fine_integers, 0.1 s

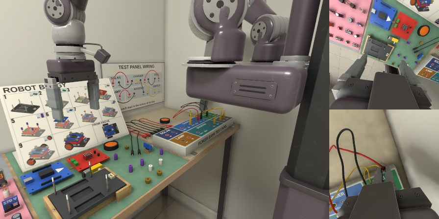R 426 -356 68, 19 -9 -98, -13 -99 6, 11. L 309 400 233, 1 0 -100, 30 -95 0, 94. Base. Camera -158 550 358, 68 -68 -27, -70 -71 1
42596,-35587,6796,30439,-1967,3041,1141,30927,40041,23326,-31033,-4774,-94,9400,0,0,0

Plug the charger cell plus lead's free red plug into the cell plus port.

41980,-35582,7122,30479,-1962,2917,868,30918,40031,23332,-31041,-4776,-91,9400,-7,-3,-1
